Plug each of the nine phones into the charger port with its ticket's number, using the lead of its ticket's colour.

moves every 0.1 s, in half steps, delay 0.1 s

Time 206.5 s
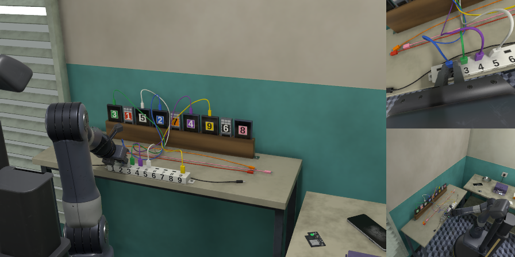C522 R432685630527569567593500462015e417602518

R499496498
R499496498500500500500
hold
hold
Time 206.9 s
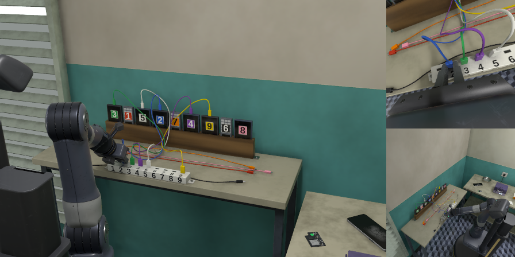C522 R432685630527570566592500462015e417601519

hold
R501498497500500500510
R501498497500500500508
hold
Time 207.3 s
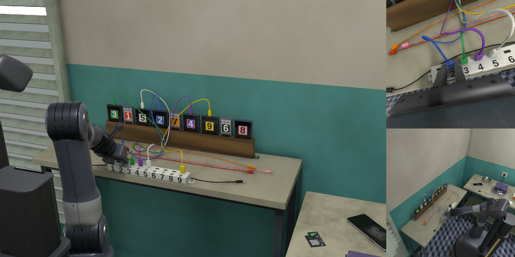C522 R432684630527570566592500462023e417601518

hold
R500498500
R498488492
R494476487499502503500
R496456486495508508500
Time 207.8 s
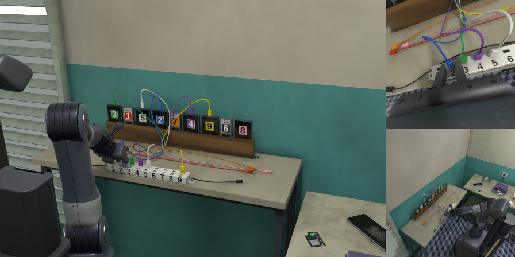C522 R431683630527570566592500462023e417602517

R496440490491514515485
R496426500489516523500
R495422510489516528500
R493426519490516530500
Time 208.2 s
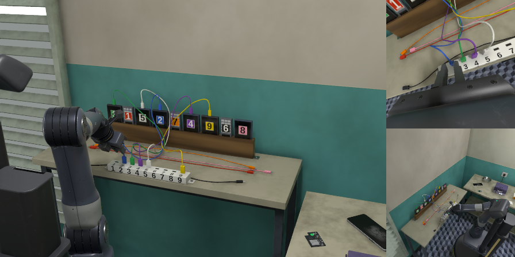C522 R430669628523578558587510452009e417602512

R490428525490518530500
R487432529492518529500
R486438530492518529500
R484442531492520529500
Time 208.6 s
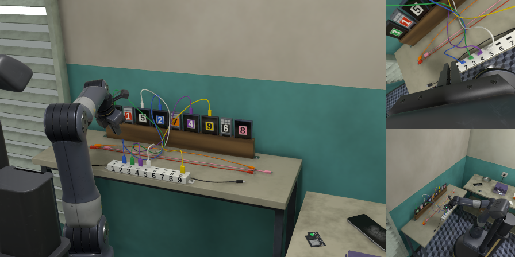C522 R427653633512586550576525440005e417601521

R483446534492520529500
R481452535492520529500
R481456538492520529500
R481462538493520527500
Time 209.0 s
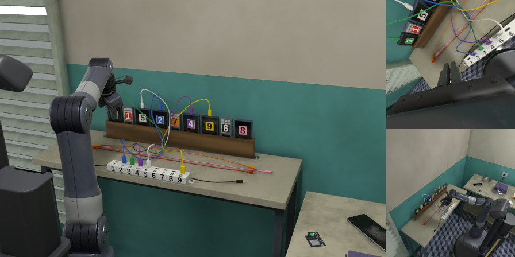C522 R423641641499590543559535428005e418601534

R480466536492520526500
R478470537491520527500
R479474539491520527500
R479480539491522527500
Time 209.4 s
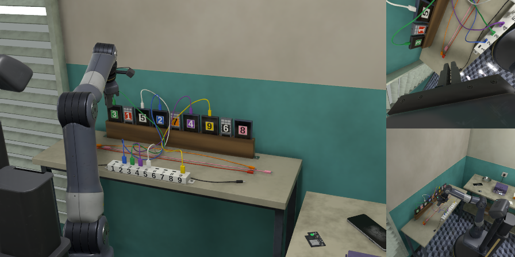C522 R418634649487592538539540417005e419603548

R478486537491522527500
R476490538491520527500
R478496537491520527500
R476504538491520527500
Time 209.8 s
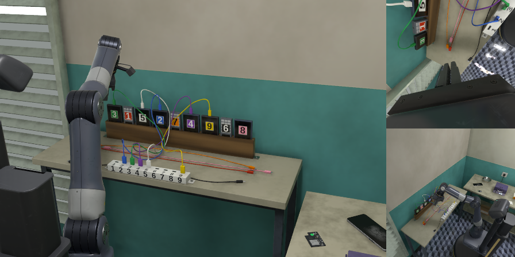C522 R413632657476591535520539410005e420606557

R478510537491520527500
R477518535489520528500
R477528535489520528500
R479540534489518528500
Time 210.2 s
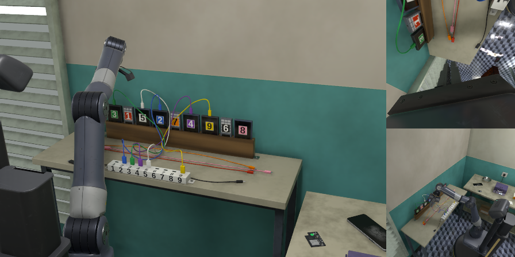C522 R408635666461586532495532405005e422611569

R481550530487518529500
R483566529486518527500
R484580528488516526500
R488590522487514524500
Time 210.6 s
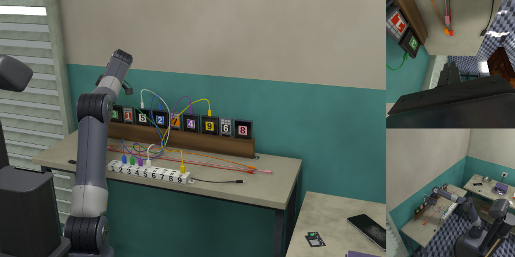C522 R404646673449581530479521405005e423614573

R492598514488514522500
R495600508490510518500
R497600502491508515500
R500596500491508512500
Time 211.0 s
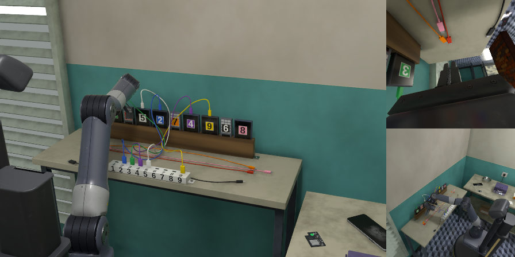C522 R401670677438573527466507406005e425617579

R501584497494506509500
R501562497496504505500
R501536497
R500514496
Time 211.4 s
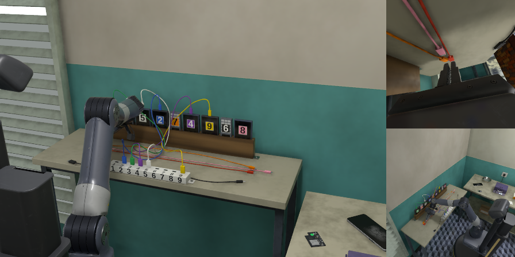C522 R401685678435571527462500407005e426620582

R499504498500500500500
R499498498
hold
hold
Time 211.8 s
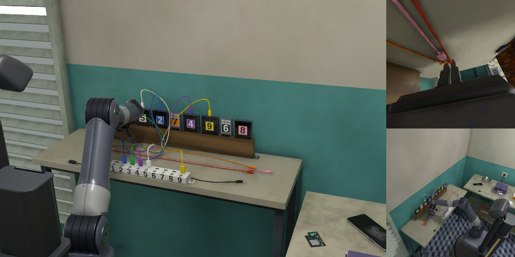C522 R401687677435571527462500407005e426620583

hold
hold
R500496496
hold
R501498497
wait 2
R501498497500500500515
hold
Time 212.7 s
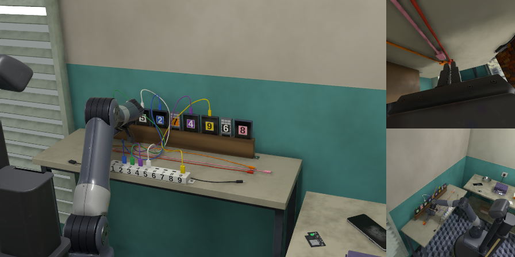C522 R401687677435571527462500407005e426620582

hold
hold
hold
hold
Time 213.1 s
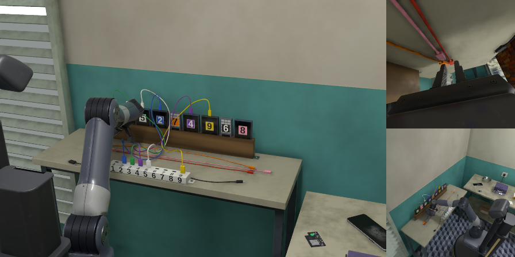C522 R401687677435571527462500407020e426620582

R495500499
R484502500
R478508499
R481512500
R487514501
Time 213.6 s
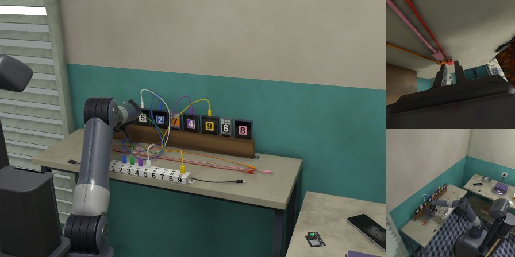C522 R397689677435571527462500407020e424620583

R495514503
R497508507
R492502510
R486500508
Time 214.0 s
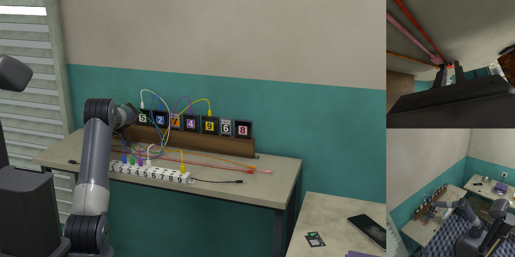C522 R396691679435571527462500407020e424621585

R484498508
R484500505
R488502503
R494502501
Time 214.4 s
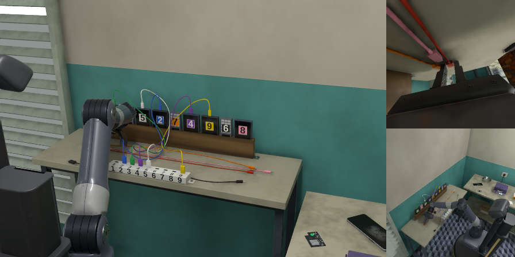C522 R392692681435571527462500407020e423622586

hold
R501500497
R501500497500500500480
hold
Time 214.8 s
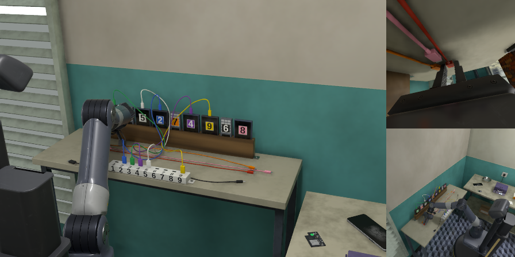C522 R391692681435571527462500407020e422623586

hold
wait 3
R501486497
R501468497
R501440497
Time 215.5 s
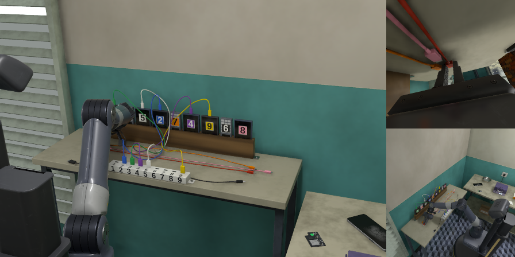C522 R391690681435571526462500407015e422622585

R502418499502498499500
R502402499502496496500
R502394496505494492500
R505400490509490488500
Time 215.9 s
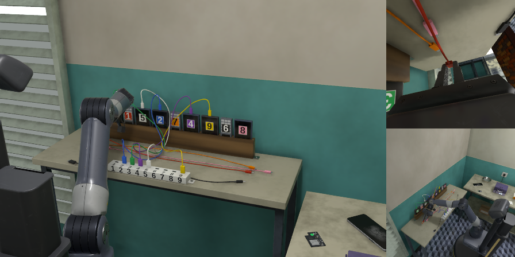C522 R392672681436572526464502407015e422619582

R509406485512486481500
R515424479513482476500
R518448472514482473500
R521462469515482474500
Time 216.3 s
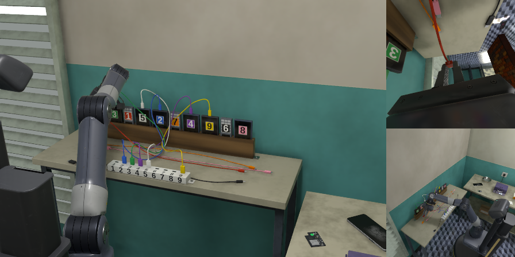C522 R394655678443578526474513404015e421617579

R524470467514482473500
R526476465514482473500
R525478461516482472500
R526484458514482473500
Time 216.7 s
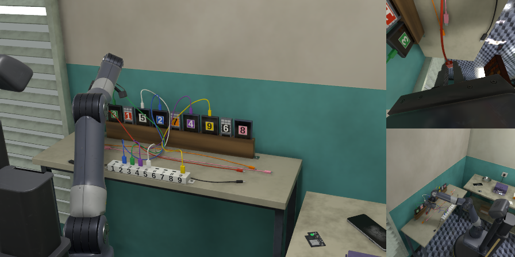C522 R399648671457586528491527404015e419612572

R528486457514482473500
R529488459513480471500
R528490457513480471500
R528494457511480472500
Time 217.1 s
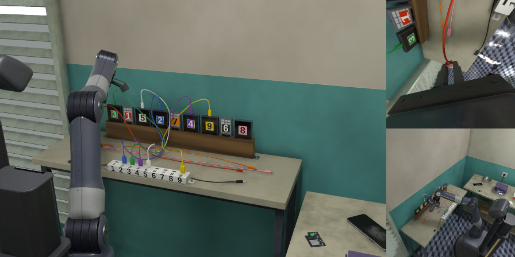C522 R405645661473590533515538409015e418606557

R528494457511480472500
R529498459511480472500
R529502459509480473500
R526506458508480471500
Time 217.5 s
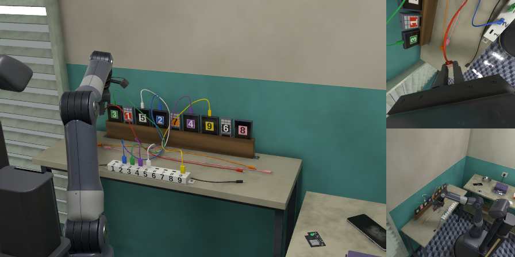C522 R411645653487592538537540416015e417603545

R524510459507480470500
R524516459507480470500
R524520462506480471500
R522526463507480473500
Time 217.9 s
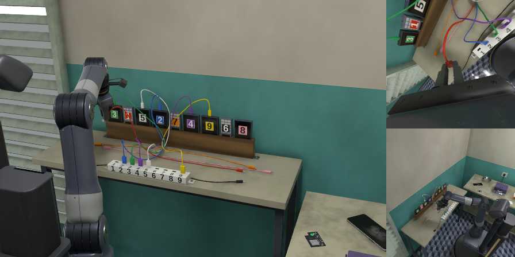C522 R416648644501591542557534426015e417601534

R520532467506480471500
R518538468506480471500
R517544471506482471500
R515552474507482470500
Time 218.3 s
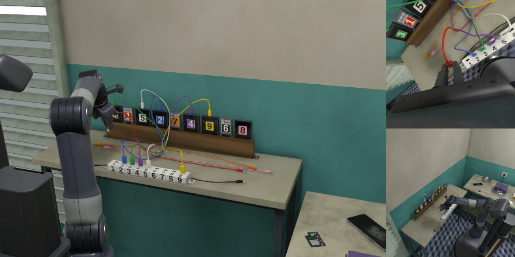C522 R421656637514587547574522437015e417601524

R514560480508480471500
R511566484508480471500
R509570488511482472500
R506566494511482477500
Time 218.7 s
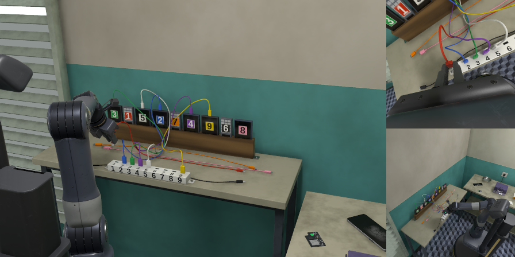C522 R423669633526579556586508450015e418601519

R505556501512482481500
R502536503510486489500
R501518502507490496500
R503506501503494498500
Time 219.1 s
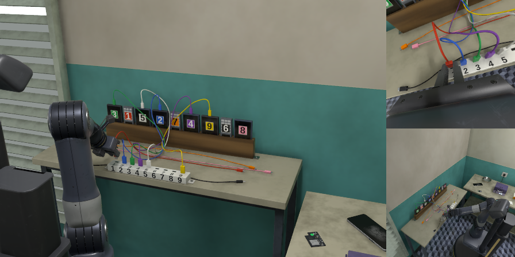C522 R424680633527571565592501461015e418601520

hold
hold
hold
R500500500
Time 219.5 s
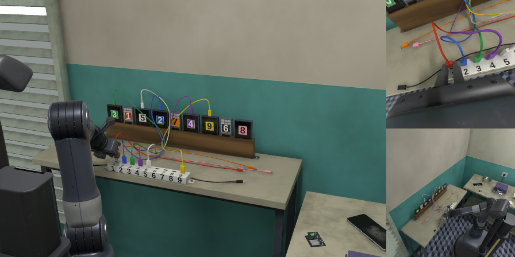C522 R424680633527570566593500462015e418601520

hold
hold
hold
hold
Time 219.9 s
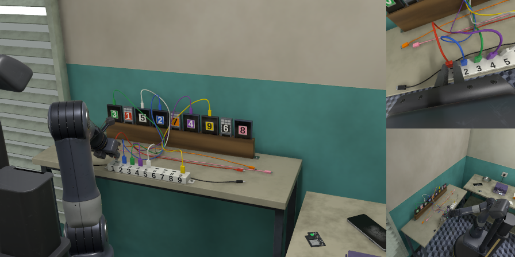C522 R424680633527570566593500462015e418601520

hold
hold
hold
hold
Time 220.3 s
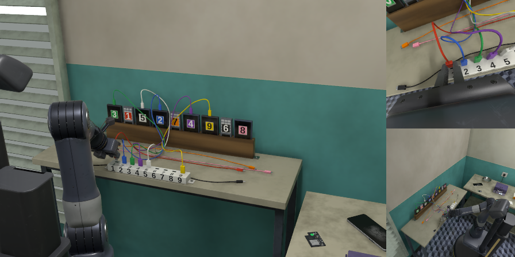C522 R424680633527570566593500462015e418601520

hold
hold
hold
hold
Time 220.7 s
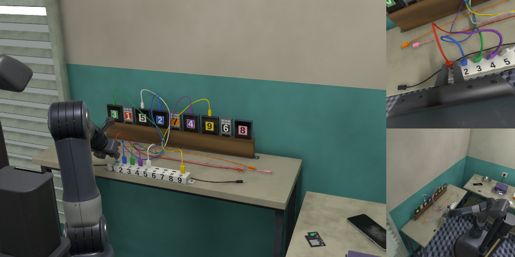C522 R424680633527570566593500462015e418601520

hold
hold
hold
hold
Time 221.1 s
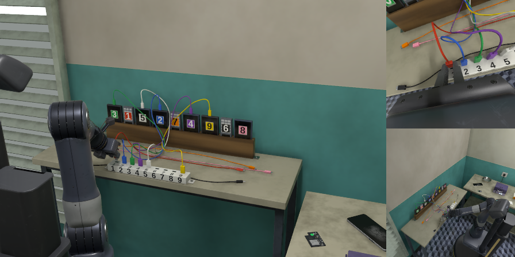C522 R424680633527570566593500462015e418601520

hold
hold
hold
hold
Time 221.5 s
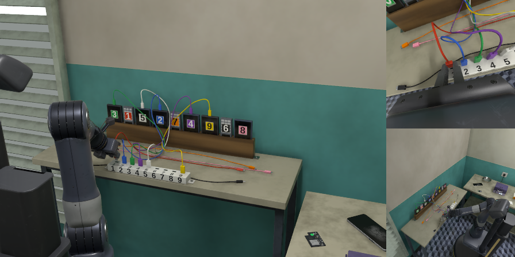C522 R424680633527570566593500462015e418601520

hold
hold
hold
hold
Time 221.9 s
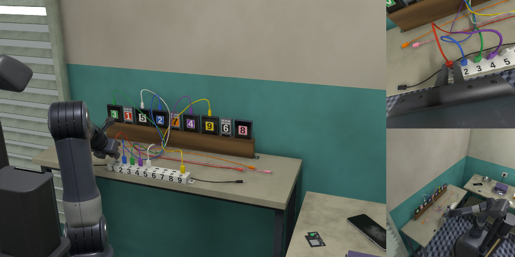C522 R424680633527570566593500462015e418601520

hold
hold
hold
hold
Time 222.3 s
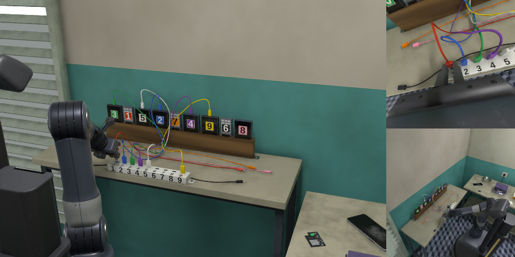C522 R424680633527570566593500462015e418601520

hold
hold
hold
hold
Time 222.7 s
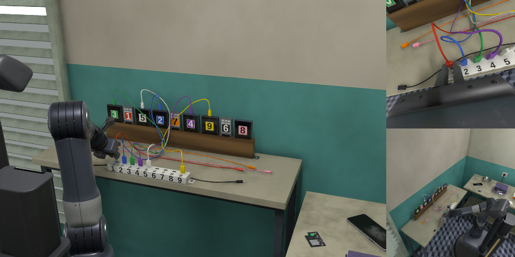C522 R424680633527570566593500462015e418601520

hold
hold
hold
R502506499
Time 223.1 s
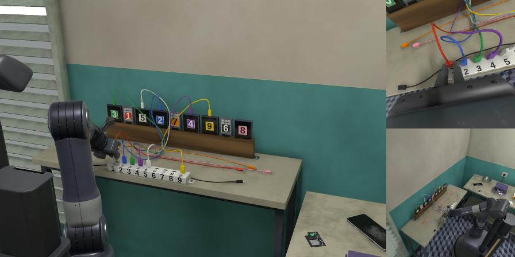C522 R424680633527570566593500462015e418601520

R501510497
R501512497
R502510499
R502508499
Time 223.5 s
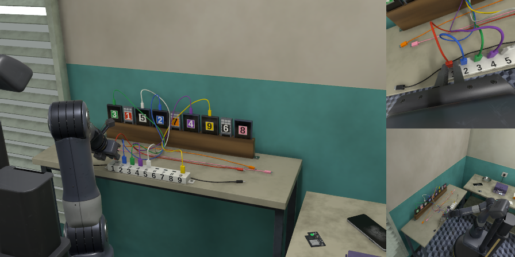C522 R424682633527570566593500462015e418601521

R499508498
hold
hold
hold
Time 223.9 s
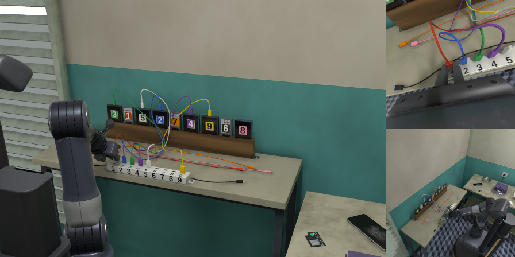C522 R424683633527569567593500462015e418601521

R500508500498494501500
R500508500496490500500
R500508500496504500500
R500510500496520500500
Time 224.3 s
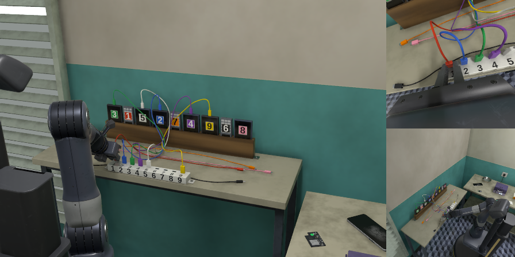C522 R424683633525570567594500466015e418601521

R500516500494512501500
R500524500490494504500
R503532501488492503500
R503538501488496503500
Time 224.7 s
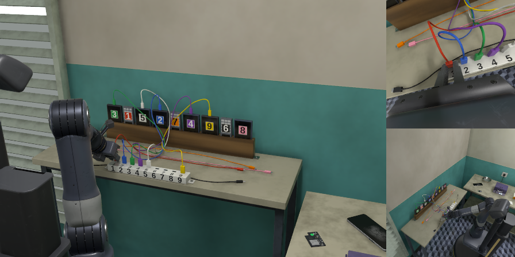C522 R424684634528571564592499461015e418601523

R502536499492500502500
R502532499501500502500
R502532496504500500500
R501528497503500501500
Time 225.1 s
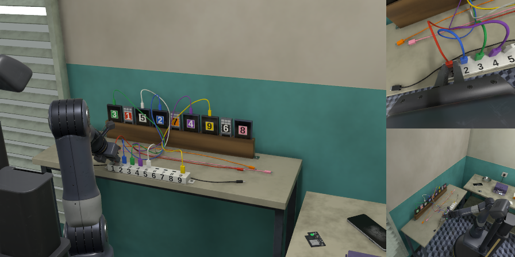C522 R424685634527570566592500462015e418601523

R501518497
R501506497490500504500
R501500497
R501496497
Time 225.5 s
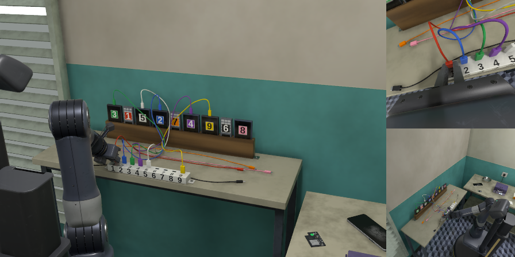C522 R424685634527568568593501462015e418601522

R501494497
hold
hold
hold
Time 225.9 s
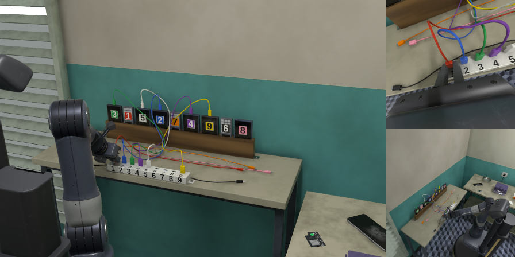C522 R424685634527570566593500462015e418601522

hold
hold
hold
hold
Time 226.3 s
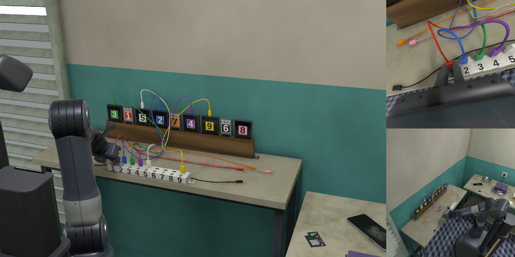C522 R424685634527570566593500462015e418601523

hold
hold
hold
hold
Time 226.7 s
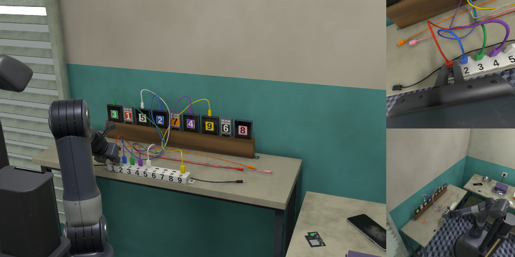C522 R424685634527570566593500462015e418601523

hold
hold
hold
hold
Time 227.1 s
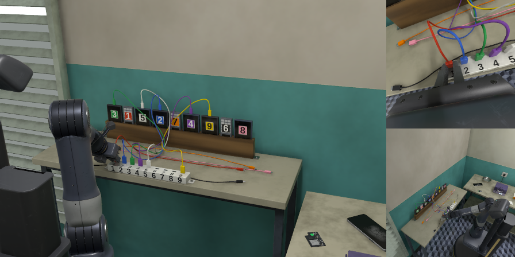C522 R424685634527570566593500462015e418601523

R501496497
R501498497502500499510
R501498497500500500508
hold
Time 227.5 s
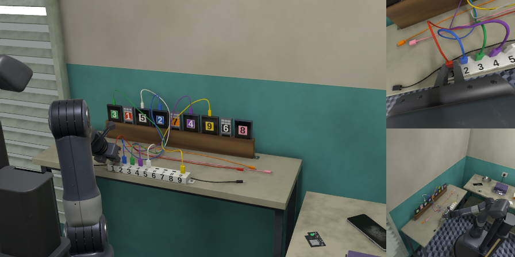C522 R424685633527570566593500462024e418601522

hold
R501498497
R498488492
R496474486499500498523
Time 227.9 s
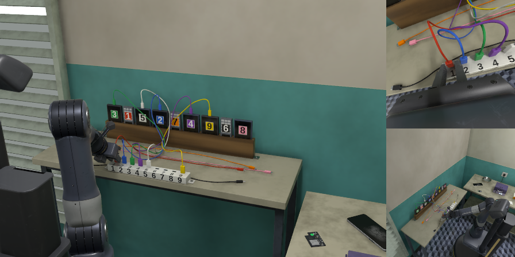C522 R424684633527570566593500462023e418601521

R496448486492498498500
R498426489484494496500
R509412495474490492500
R523408500470490490500
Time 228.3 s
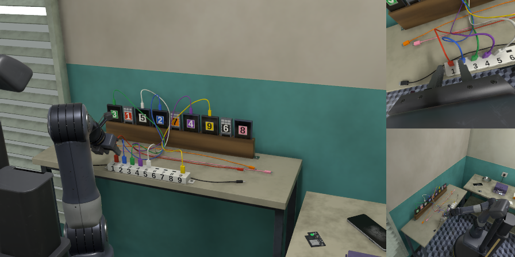C522 R423671630527575560594494465046e419602515

R539416502469490488500
R550426502468488487500
R562434502468486487500
R570440499470484486500
